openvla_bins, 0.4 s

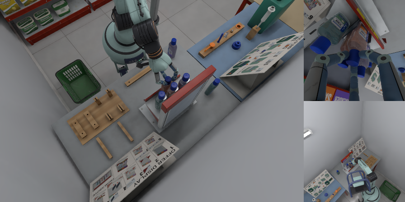R 72 -100 785, 37 56 74, 54 -78 32, 27, tips 0 -22 146, 18 9 146, -19 10 145. Base. Camera 975, 1 -35 -94

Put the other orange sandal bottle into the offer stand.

128 127 129 128 128 128 59 128 115 132 141 137 134 116 136 132 128 128 128
